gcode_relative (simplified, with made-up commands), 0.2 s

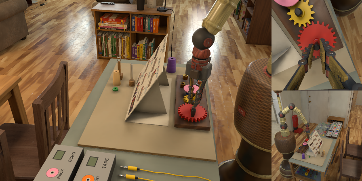R 462 22 116, 0 0 -100, -70 71 0, 16. Base. Camera 886 885 751, -16 -83 -53, -98 19 0

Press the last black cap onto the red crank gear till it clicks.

G91 G1 X-0.6 Y-0.6 Z-9.6 A0.0 B0.0 C0.0 S7.7
